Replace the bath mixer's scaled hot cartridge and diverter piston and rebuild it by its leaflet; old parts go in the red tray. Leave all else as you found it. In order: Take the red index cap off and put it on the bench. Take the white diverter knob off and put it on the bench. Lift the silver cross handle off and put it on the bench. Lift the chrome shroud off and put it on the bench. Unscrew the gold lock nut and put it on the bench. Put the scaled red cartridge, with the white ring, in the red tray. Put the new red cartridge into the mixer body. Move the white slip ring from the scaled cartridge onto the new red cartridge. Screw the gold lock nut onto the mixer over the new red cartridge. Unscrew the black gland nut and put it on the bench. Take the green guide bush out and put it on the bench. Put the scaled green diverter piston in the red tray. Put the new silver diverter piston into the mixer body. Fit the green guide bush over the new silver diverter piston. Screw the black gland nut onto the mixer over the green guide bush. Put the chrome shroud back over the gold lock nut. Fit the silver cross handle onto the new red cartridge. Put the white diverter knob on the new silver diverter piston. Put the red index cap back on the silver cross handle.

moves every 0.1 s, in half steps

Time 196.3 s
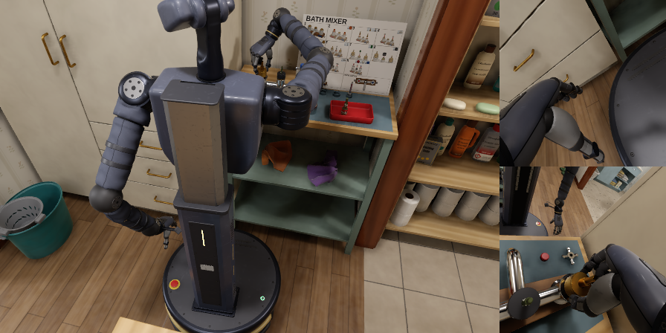C543 R514674587501600500415500448022t516520624i515570625m506544570r490541562l479539556e564637533 L415815476500600500484500401096t515512623i521394624m504394625r487393622l472396602e393695424

R502500501502576501500m500500497r500500497l500500498e578504456
R502498501500594500500t501516497i502486497m500500497l500500498
R502498501500604500500t501517496i502484496m500500497r500501497l500501498
R501500498501604503500t502519496i503482496m500500497l500501498
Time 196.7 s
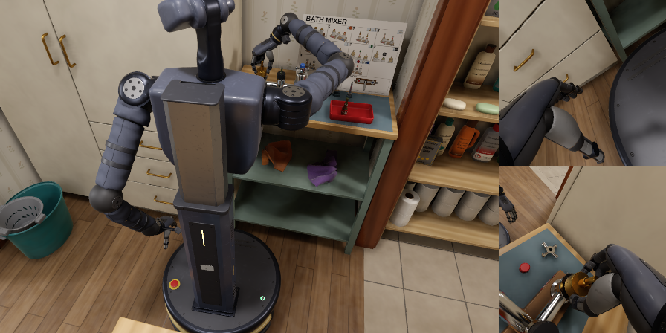C543 R514674587501600499400501500021t515521624i515571625m506544567r490541559l479540553e580637523 L415815476500600500484500401096t515512623i521394624m504394625r487393622l472396602e393695424

R501498498502598501500m500500497r500501498e554474453
R501498498502592501500i502482495m500500497l500501499
R499498497502590501500i501481495m500501498r499501499l500501499
R499498497502588501500
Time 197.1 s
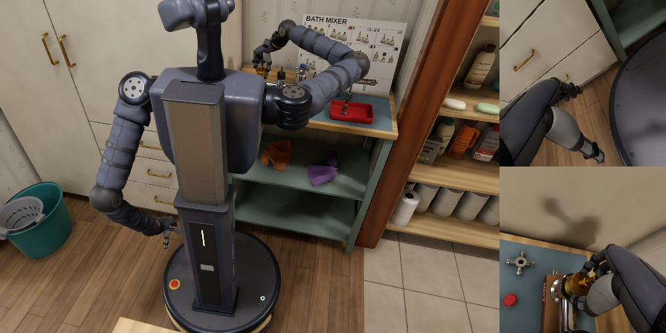C543 R514674587500600499430500572021t514521624i516571625m506544564r490542557l478541551e589632516 L415815476500600500484500401096t515512623i521394624m504394625r487393622l472396602e393695424

R499500497501588498500e493506508
R499500497501596498500t505519496m500500499r500501499e477516524
R499498497501600498500
R499498497501588496500
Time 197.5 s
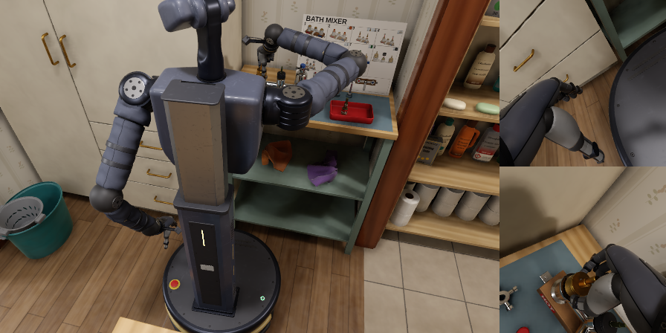C543 R514674587498600499483501599022t514521624i515571625m506546564r490543556l478541551e586632519 L415815476500600500484500401096t515512623i521394624m504394625r487393622l472396602e393695424

R496498499501568496500
R496498499501538496500
hold
Rt509519496
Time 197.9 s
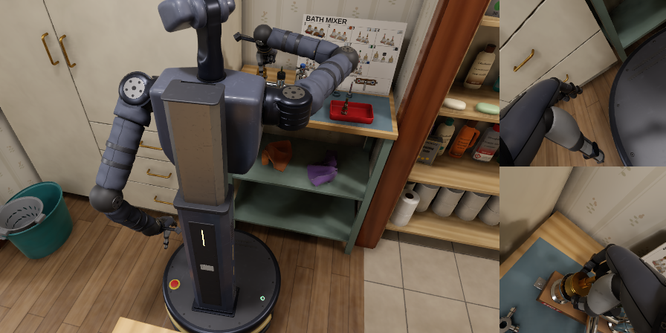C543 R515674587498600500523500597021t512521624i515571625m506545563r490543556l478541551e581631523 L415815476500600500484500401096t515512623i521394624m504394625r487393622l472396602e393695424

hold
Rt506513498i501487497
Rt501504499i500496499
Rt499499500i500501500
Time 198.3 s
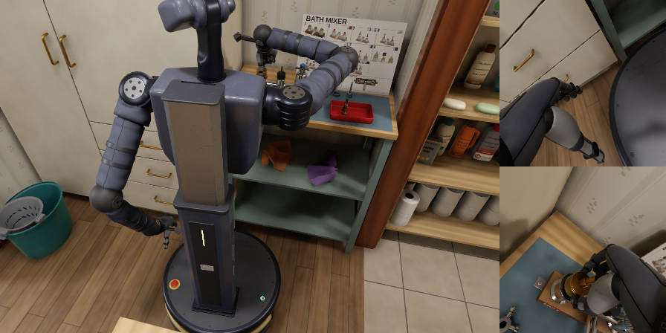C543 R515674587499600500523500597022t513521624i515571625m506545563r490543556l478541551e581631523 L415815476500600500484500401096t515512623i521394624m504394625r487393622l472396602e393695424

Rt499498500i500502500
R496498499t500497500i500503500
Rt500496500i500504500m500500501r500500501
Rt502494500i500506500m500500502r500499502l501498503
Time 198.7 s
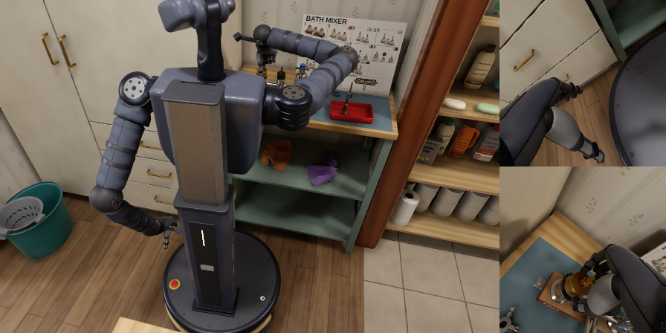C543 R515674587499600500523500597028t512517624i515575625m506545564r490543556l478541551e580631523 L415815476500600500484500401096t515512623i521394624m504394625r487393622l472396602e393695424

Rm500497506r500498506l501498505
Rt503498500m501496509r500499504
Rm501499510
R496500501m500502509r500498503l500500502
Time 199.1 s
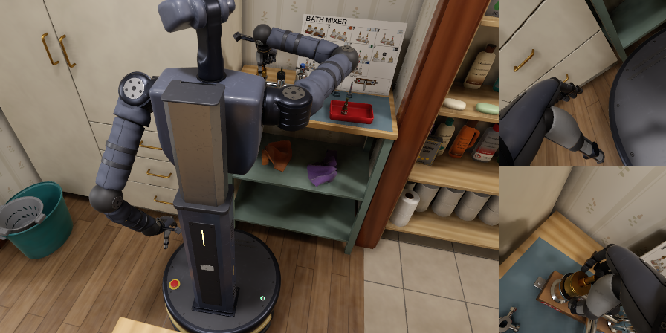C543 R515674587499600500523500597032t515514624i515580625m506542572r490541561l479539556e580631523 L415815476500600500484500401096t515512623i521394624m504394625r487393622l472396602e393695424

R496490501m500502506r500498504
R497474501m500502504l500500502
R499448502m500500503r500500502l500500502
R499428502t500501500i500499500m500500497r500501501
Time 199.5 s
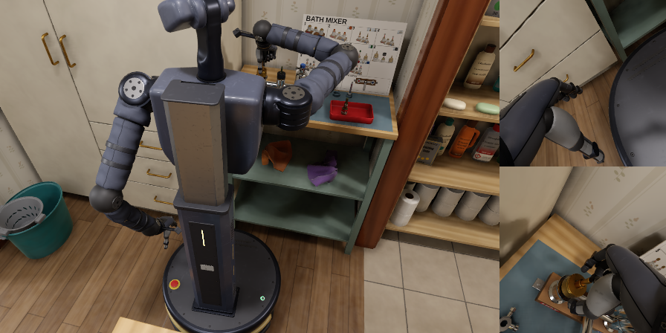C543 R514668587499600500523500597033t515514624i515580625m506544580r490539565l478539558e580628523 L415815476500600500484500401096t515512623i521394624m504394625r487393622l472396602e393695424

R503426499t500506500i500494500m500499495
R508438496498496499500t501513499i501487499r500501498l501500498
R514464496500486500500t500501500i500499500r500500501l501500501
R520484496500476500500i500505500r500500501e527496477
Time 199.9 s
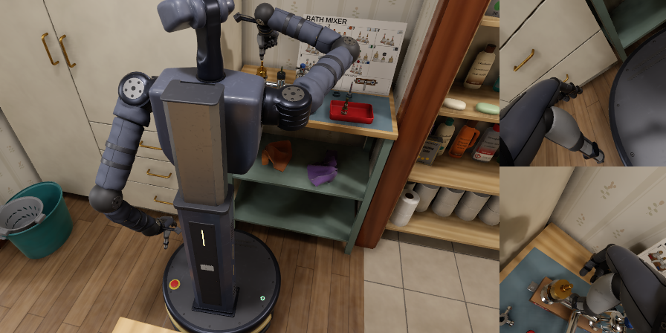C543 R516655586500600500518500598020t516522624i516571625m506543575r490540565l479539558e581623522 L415815476500600500484500401096t515512623i521394624m504394625r487393622l472396602e393695424

R527500494500470500500i499507500e535502470
R530502493500466500500t500497500e541512465
R532506492500464500500
R532506492500464500500
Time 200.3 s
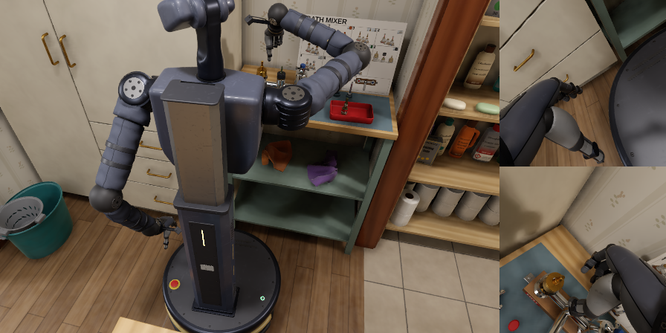C543 R522655585500600500494500600030t515516624i515578625m506543575r490540566l479539560e589625515 L415815476500600500484500401096t515512623i521394624m504394625r487393622l472396602e393695424

R532506492500466500500
R532504492500466500500
R532504492500464500500
R532506492500464500500
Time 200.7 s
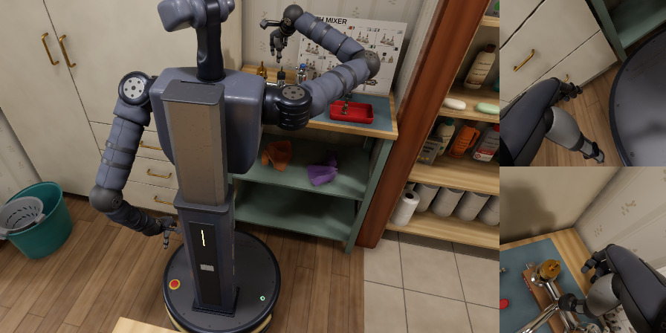C543 R528656584500600500471500596030t515516624i515578625m506543575r490540566l479539560e595629509 L415815476500600500484500401096t515512623i521394624m504394625r487393622l472396602e393695424

R529508495500466500500
R525514496500470500500
R516534495499480502500
R511552497
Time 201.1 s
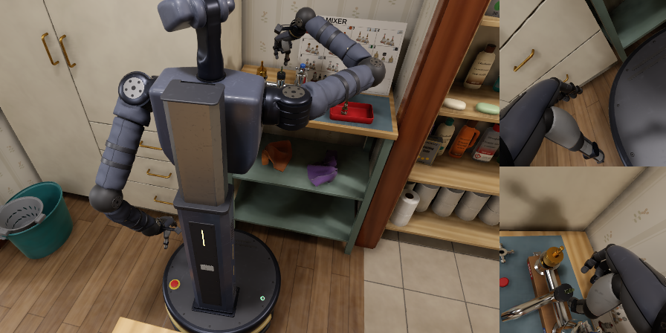C543 R534659582500600500450500586030t515516624i515578625m506543575r490540566l479539560e598633504 L415815476500600500484500401096t515512623i521394624m504394625r487393622l472396602e393695424

R507564498500498500500e508520488
R503564499
R498550499
R500530500
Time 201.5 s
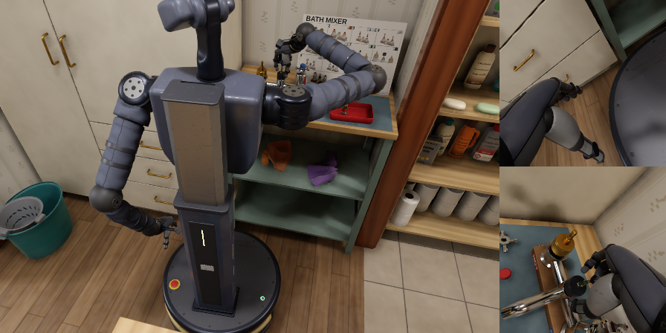C543 R535673582500600500448500585030t515516624i515578625m506543575r490540566l479539560e600638502 L415815476500600500484500401096t515512623i521394624m504394625r487393622l472396602e393695424

R500514500
hold
hold
Rt500506500i500495500
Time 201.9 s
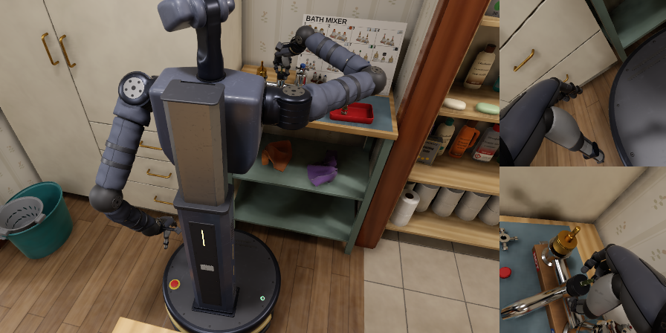C543 R535675582500600500448500585030t515516624i515578625m506543575r490540566l479539560e600638502 L415815476500600500484500401096t515512623i521394624m504394625r487393622l472396602e393695424

hold
Ri500495500
Rt500504500i500496500
Rt500499500i500496500
Ri500496500
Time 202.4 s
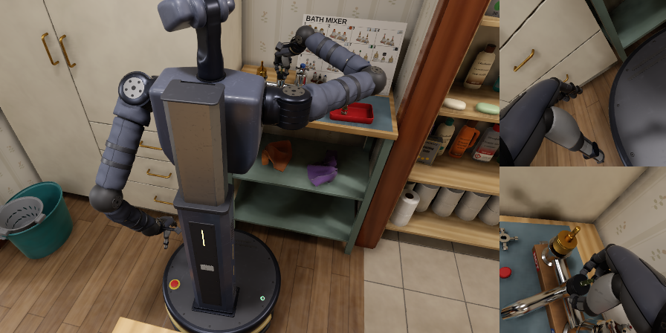C543 R535675582500600500448500585022t515520624i515570625m506543575r490540566l479539560e600638502 L415815476500600500484500401096t515512623i521394624m504394625r487393622l472396602e393695424

Ri500496500
Ri500498500
Rt500506499i500495499m500500499r500500499l500500499
Rt501509499i501492498m500500497r500500497l500500497
hold
Rt500508499i501492498m500500497r500500497l501500497
Rt500510498i501490498m500500497r500500497
Rt500512498i501489498m500500497r500500497l501501498
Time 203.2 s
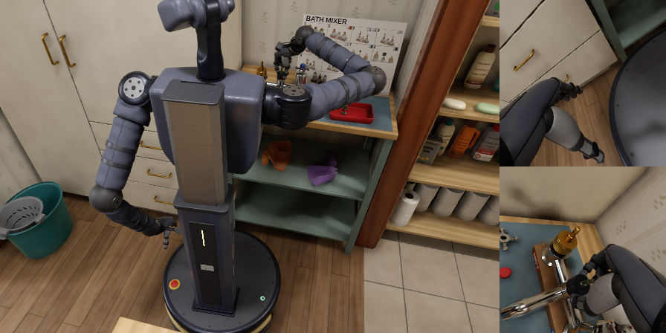C543 R535675582500600500448500585019t515522624i515568625m506544571r490540562l479539556e600638502 L415815476500600500484500401096t515512623i521394624m504394625r487393622l472396602e393695424

Rt501513497i502488497m500500497r500500497l500500498
R500498500500494500500i502487497m500500497r500500497l500500498
R500500500500472500500m500500497l500500498
R500500500500446500500m500500497r500501498l500501498
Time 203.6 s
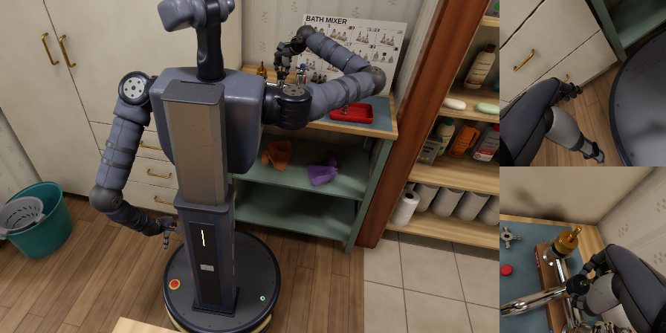C543 R535675582500600500444500583018t516522624i516568625m506544568r490540559l479540553e600639502 L415815476500600500484500401096t515512623i521394624m504394625r487393622l472396602e393695424

R500500500500424500500
R500500500500410500500t499512498m500500497l500501499
R500500500500400500500r499501499l500501499
R500500500500396500500t499514497i502485496m500501498
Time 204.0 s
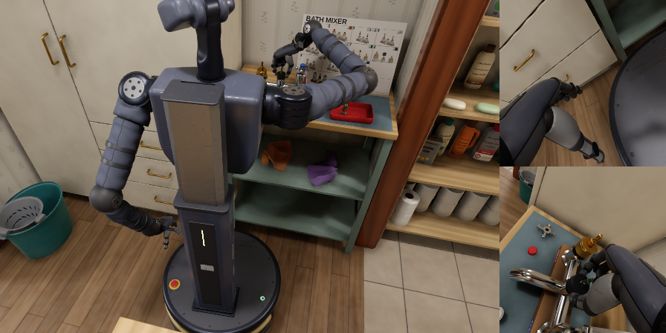C543 R535675582500600500408500539018t517523624i515568625m506544564r490541557l479541552e594642510 L415815476500600500484500401096t515512623i521394624m504394625r487393622l472396602e393695424

R500500500500396500500t499516496i502483495r500501499e436494571
R500500500501396498500t499518495i502481494r500502499
R500500500503410499500
R499500502500430500500t499514497i502485496
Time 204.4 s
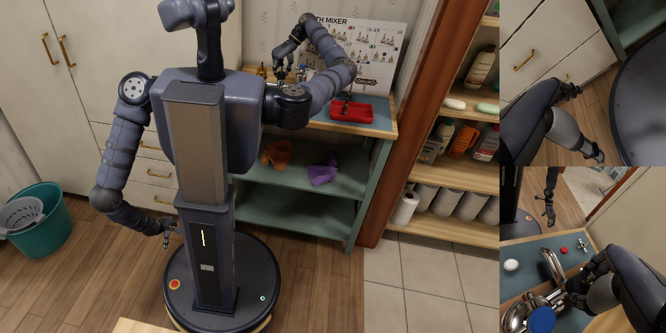C543 R535675582499600500409499458018t517523624i515568625m506545563r490543556l478542551e580641523 L415815476500600500484500401096t515512623i521394624m504394625r487393622l472396602e393695424

R500498500501458498500t499506499i501495499r500499500
Rt500499500i501501500
Rt499498500i500502500
R500500500499502497500t499497500i500503500
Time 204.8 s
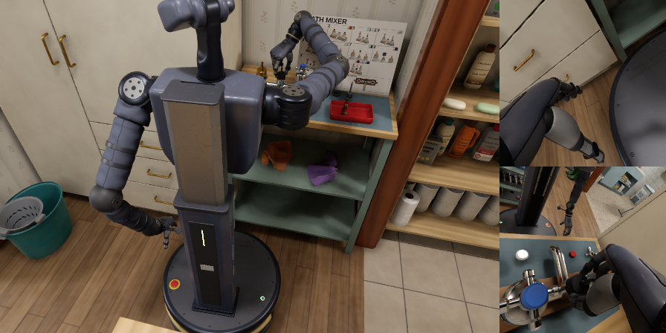C543 R535675582499600500418500442021t517521624i515570625m506545563r490542556l478542551e576640526 L415815476500600500484500401096t515512623i521394624m504394625r487393622l472396602e393695424

R500500500498524499500t500497500i500503500e520498484
R500500500500550500500t500498500i500504500m500500501r500500501
R504500499501578498500m500499502r500499502l500499501
R503500497500596500500t499500500m500499506r500500504l500499503
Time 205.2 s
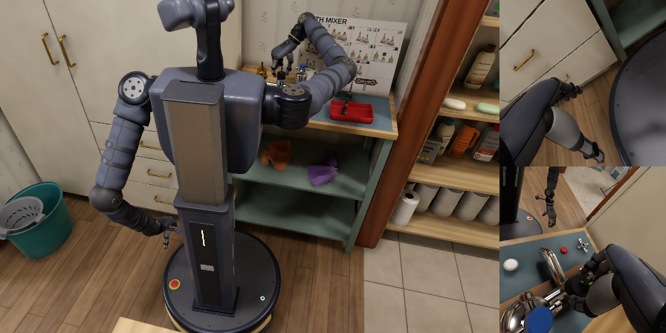C543 R535675582501600500404501473026t516518624i515574625m506545564r490541557l478541551e583641521 L415815476500600500484500401096t515512623i521394624m504394625r487393622l472396602e393695424

R503498499502606501500m500500506r500499503l500499503e573506425
R500500500502606501500m500500506r500499506l501499505
R500500500502602501500e551486437
R498500499501598503500m500499502r500500502l501499502
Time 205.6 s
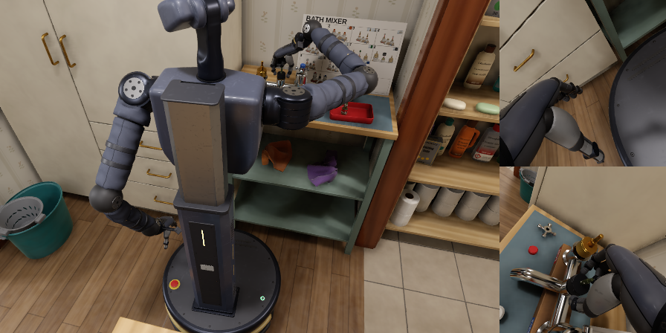C543 R535675582501600500408501539026t516518624i515575625m506544571r490540563l479540556e597641507 L415815476500600500484500401096t515512623i521394624m504394625r487393622l472396602e393694424

R498498499501594503500r500500501l500500501
R498498499502592501500l500500501
R500500500500592500500
R500500500500596500500
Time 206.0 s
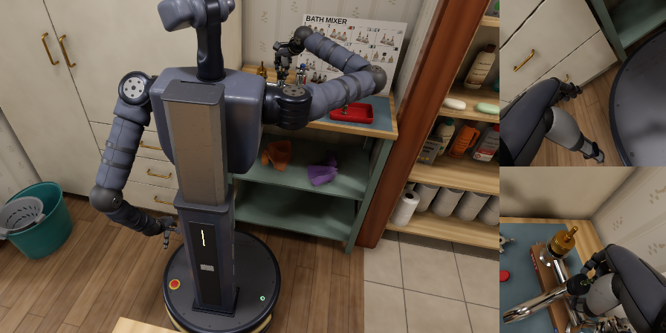C543 R535675582500600500462500592025t516518624i515575625m506543572r490540564l479539558e600637502 L415815476500600500484500401096t515512623i521394624m504394625r487393622l472396602e393694424

R498500499500598500500
R498498499500602500500
R499498502501606498500
R499500502499608497500m500500501
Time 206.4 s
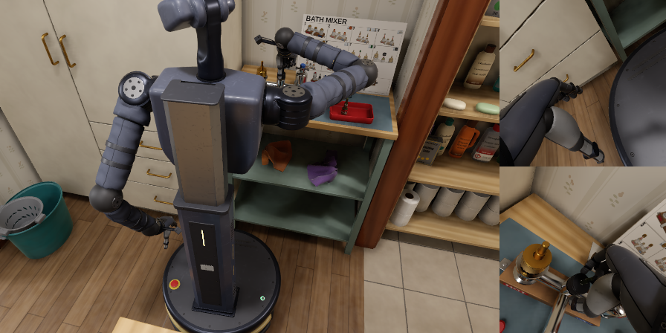C543 R535675582499600500535500594025t516518624i515575625m506543572r490540564l479539558e593636512 L415815476500600500484500401096t515512623i521394624m504394625r487393622l472396602e393694424

R500502500498604499500t499505500i500495500m500500502r500500502l500500502e430478570
R498502499498588499500e440454554
R500498500499566497500t500505500i500495500l500500501e449448540
R501498498497536497500t500504500i501500500
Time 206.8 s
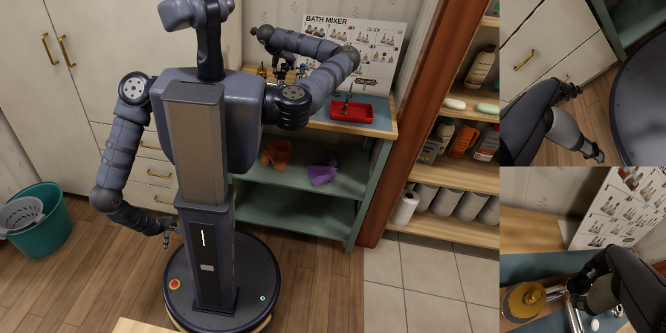C543 R535675582499600501584500554019t515523624i515572626m506543574r490540566l479539560e581629523 L415815476500600500484500401096t515512623i521394624m504394625r487393622l472396602e393695424

Rt500499500i500499500
R501500498498502499500t501506499i501491499m500500499r500500499l500500499
R501500498500494500500t501513497i501484496m500500497r500500497l501500497e504486495
R500500500500472500500t501518495i502481494m500500497e519472481
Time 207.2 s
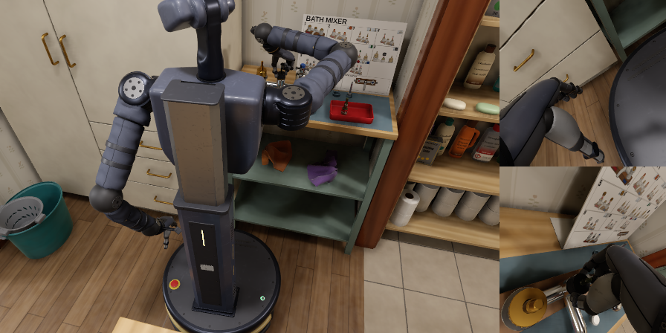C543 R535675582500600500586500550017t515524624i515570626m507543572r490540565l479539558e580627523 L415815476500600500484500401096t515512623i521394624m504394625r487393622l472396602e393695424

R498500499500444500500i502482495m500500497r500500497l501501497
R499500497500418500500t501518495i503481495m500500497r500500497
R501500498500402500500m500500497r500500497l500500498
R500500500500396500500m500500497r500500497l500500498
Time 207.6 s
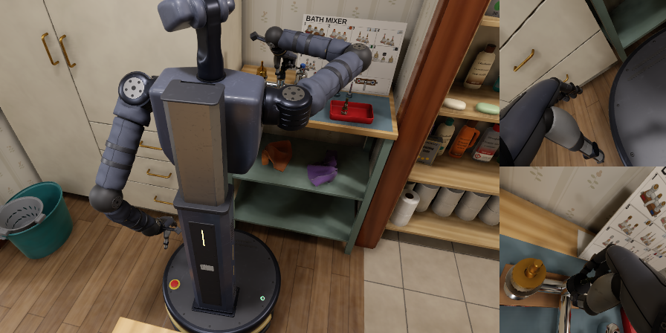C543 R535675582500600500547500588016t516525624i515570625m507543569r490540561l479540555e590626514 L415815476500600500484500401096t515512623i521394624m504394625r487393622l472396602e393695424

R500500500499394502500
R500500500499398502500m500500497r500501497l500501498
R500500500502404501500e528514459
R500500500502410501500
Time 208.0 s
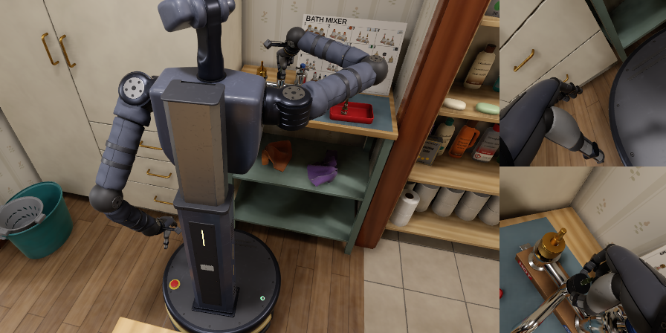C543 R535675582501600500474500597016t516525624i515570625m507543565r491541558l479541553e600630503 L415815476500600500484500401096t515512623i521394624m504394625r487393622l472396602e393695424

R500500500499414502500m500501498r499501498l500501498
R500500500499414502500
R498500499500412500500e487514521
R498500499500410500500m500501499r500502499
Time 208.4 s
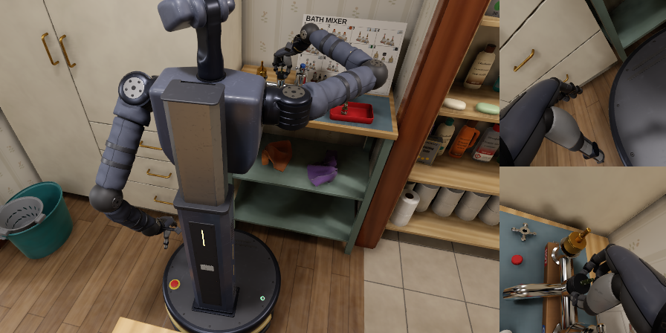C543 R535675582500600500427500568017t516525624i515569625m507544563r490542556l478542551e599633503 L415815476500600500484500401096t515512623i521394624m504394625r487393622l472396602e393694424

R498500499500404500500e466514550
R498500499500396500500
R498500499500392500500
R498500499500394500500e427500575
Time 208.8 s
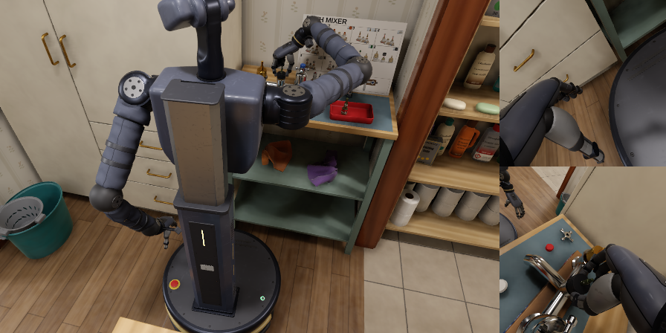C543 R535675582500600500400500492018t516524624i515569625m507545563r490543556l478542551e589636516 L415815476500600500484500401096t515512623i521394624m504394625r487393622l472396602e393694425

R498500499500408500500
R498500499501428498500t500515496i502485496
R498500499501458498500t500506499i501495499
Rt499500500i500501500
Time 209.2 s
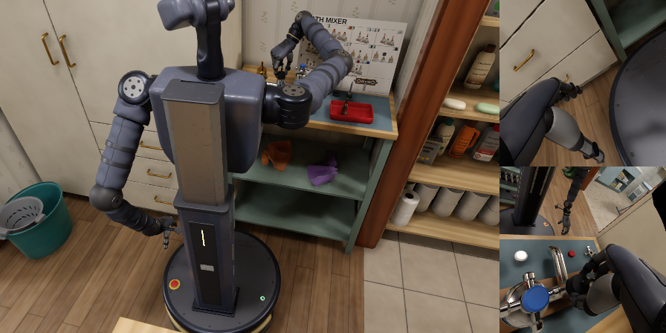C543 R535675582499600500417499445018t516523624i515568625m507545563r490543556l478542551e577636526 L415815476500600500484500401096t515512623i521394624m504394625r487393622l472396602e393694425

R500498500t499499500i500503500
R500500500499500497500t499498500i500504500
R500500500t499498500i500503500
Ri500502500
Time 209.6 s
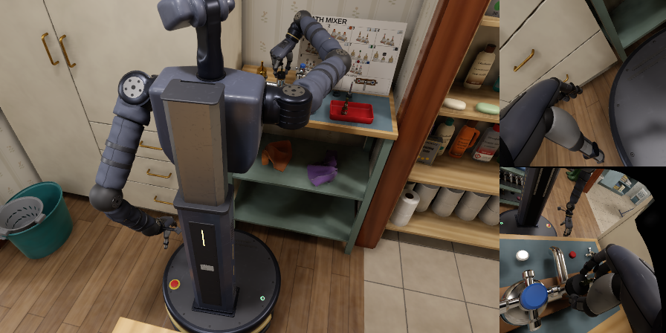C543 R535674582500600500418499442024t516520624i515573625m507545563r490543556l478542551e576635526 L415815476500600500484500401096t515512623i521394624m504394625r487393622l472396602e393694425

hold
Ri500501500m500499503r500498502l500499502
Ri500501500m500498507r500499504l500499503
Rm500498507r500497504l501497504
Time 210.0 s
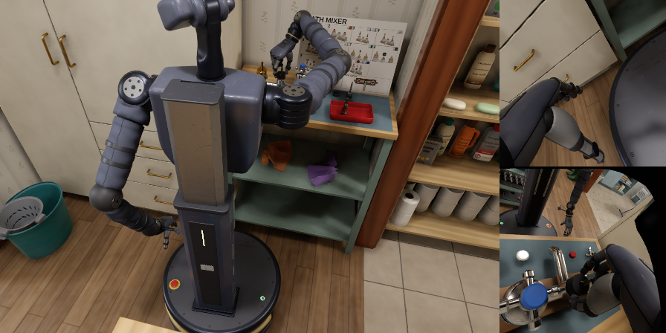C543 R535674582500600500418500442024t515520624i515574625m507543568r490542559l478541553e576635526 L415815476500600500484500401096t515512623i521394624m504394625r487393622l472396602e393694425

Rm500500506r500499506l501499505
Rm500500504r500500504l500500503
R500500500500502500500m500500503r500500504l500500503
R500500500500524500500m500500502
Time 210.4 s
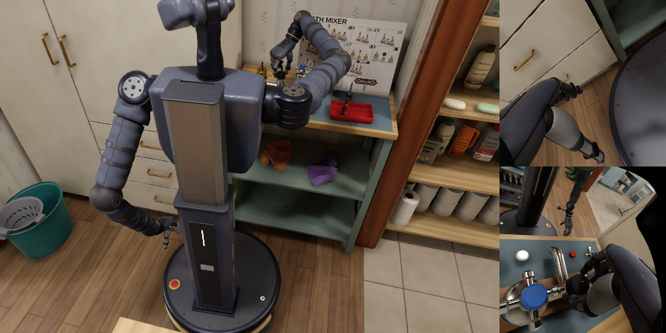C543 R535674582500600500417500444024t515519624i515574625m507543573r490540564l478539558e576635526 L415815476500600500484500401096t515512623i521394624m504394625r487393622l472396602e393694425

R500500500500550500500r500500502e545502466
R503500499502576501500l500500501
R503498499502596501500r500500501e576500430
R501498498500606500500t500499500
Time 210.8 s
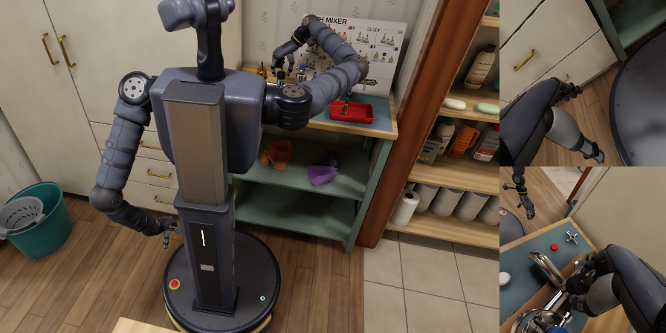C543 R535675582501600500400501501024t515519624i515574625m507543574r490540566l478539559e589636516 L415815476500600500484500401096t515512623i521394624m504394625r487393622l472396602e393695424

R498498499499606502500m500500501
R498498499501600503500e549480434
R498498499502594501500
R498500499502590501500
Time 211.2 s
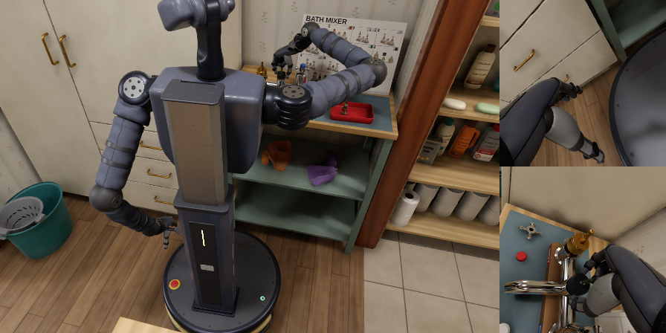C543 R535674582501600499426501567025t515519624i515574625m507543574r490540566l478539559e599632504 L415815476500600500484500401096t515512623i521394624m504394625r487393622l472396602e393694425

R498500499502586501500
R500500500502586501500
R500500500500590500500
R497500501500596500500
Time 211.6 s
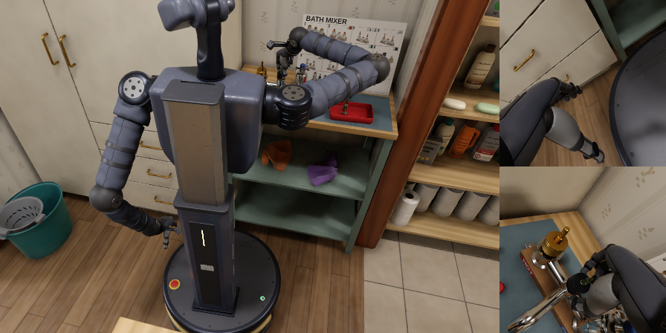C543 R535675581500600500482500598025t515519624i515574625m507543575r490540566l478539559e600628502 L415815476500600500484500401096t515512623i521394624m504394625r487393622l472396602e393694425

R497498501500602500500
R499498502500604500500
R499500502500606500500e439480568
R500502500498606499500t500503500i500498500
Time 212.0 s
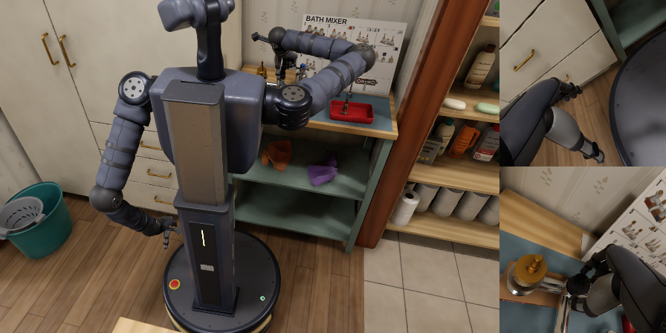C543 R535675582499600500547500588025t515519624i515574625m507543575r490540566l478539559e591625513 L415815476500600500484500401096t515512623i521394624m504394625r487393622l472396602e393695424

R500500500499594497500t500505500i500496500
R498500499499576497500t500505500i500496500e442476546
R499500497498546499500t500504500i500496500
R501498498498518499500t500501500i500501500
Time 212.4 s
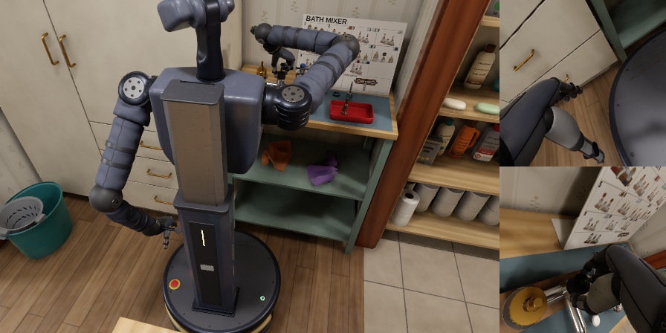C543 R535674582500600501587500549019t515523625i515572626m507543574r490540566l478539559e579621522 L415815476500600500484500401096t515512623i521394624m504394625r487393622l472396602e393695424

Rt500505499i500494499m500500499
R500500500498498499500t501512497i502487497m500500497r500500497l501500498
R500500500498478499500t501518495i502481495
R500500500500452500500m500500497r500500497l501501497e530490472
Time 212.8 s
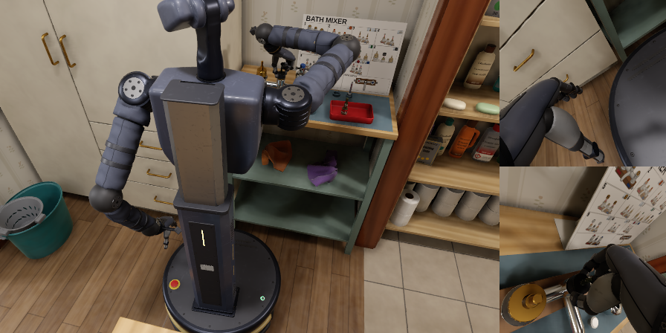C543 R535675582500600500581500559017t516525624i515570625m507543572r490540563l479539557e580621522 L415815476500600500484500401096t515512623i521394624m504394625r487393622l472396602e393695424

R501500498500426500500t501518495i502482495m500500497r500500497
R501500498500406500500m500500497r500500497l500500498e566518440
R500500500500396500500m500500497r500500497l500500498
R500500500499394502500
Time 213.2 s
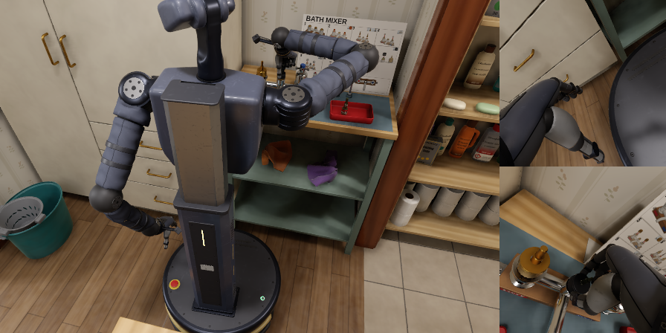C543 R535675582501600499534500594016t516525624i514570625m507543568r490540560l479540555e592623511 L415815476500600500484500401096t515512623i521394624m504394625r487393622l472396602e393695424

R500500500499398502500m500500497r500501497l500501498
R500500500501402503500e535518453
R500500500501408503500t499517495m500500497l500501498
R500500500501412503500r499501498l500501498
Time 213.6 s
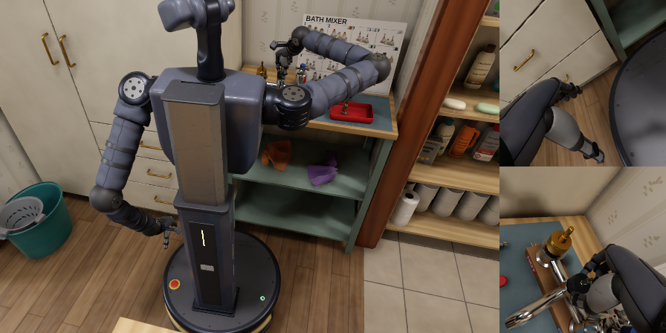C543 R535675582500600499456501590016t516525624i514570625m507544565r490541557l478541552e600627502 L415815476500600500484500401096t515512623i521394624m504394625r487393622l472396602e393695424

R499500502500414500500
R499500502500414500500m500501499r500501499e490512518
R498500499500414500500
R500500500500410500500
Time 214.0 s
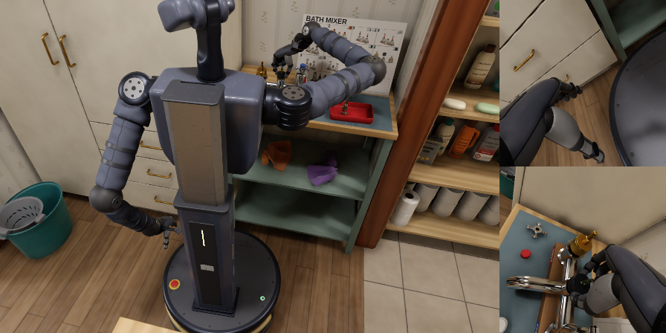C543 R535674582500600500411500546017t515525624i514570625m507544563r490542556l478542551e598631504 L415815476500600500484500401096t515512623i521394624m504394625r487393622l472396602e393695424

R499500502500400500500
R497500501500394500500e440512573
R498500499500392500500
R498500499500402500500
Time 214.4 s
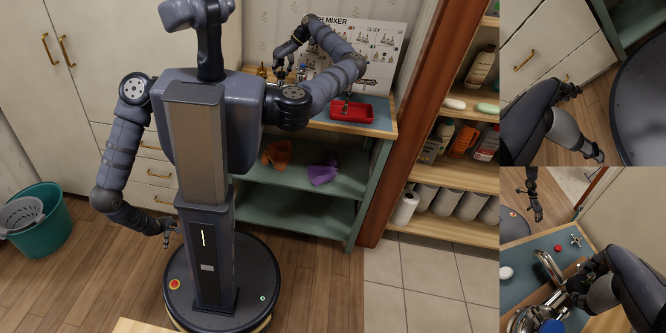C543 R535674582500600501402500481017t516524624i515569625m507544563r490542556l478542551e587634518 L415815476500600500484500401096t515512623i521394624m504394625r487393622l472396602e393695424

R498500499498418499500e432492558
R498500499499444497500t499509498i501491498
R498498499499474497500t499500500i500501500
Rt500499500i500502500
